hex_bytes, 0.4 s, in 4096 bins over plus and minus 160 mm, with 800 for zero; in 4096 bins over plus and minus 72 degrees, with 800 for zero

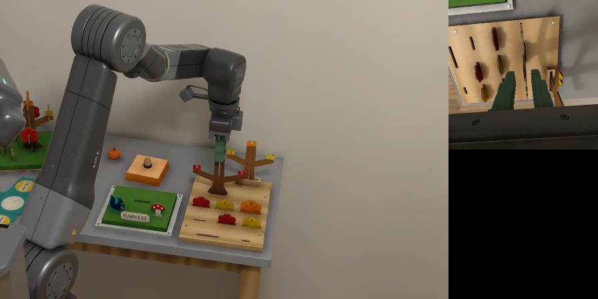R 50 980 1401, 0 100 0, 13 0 99, 20. Base. Camera 1102, 3 57 82, 100 -6 0

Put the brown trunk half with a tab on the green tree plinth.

7F180F99C800800800D0B800800800
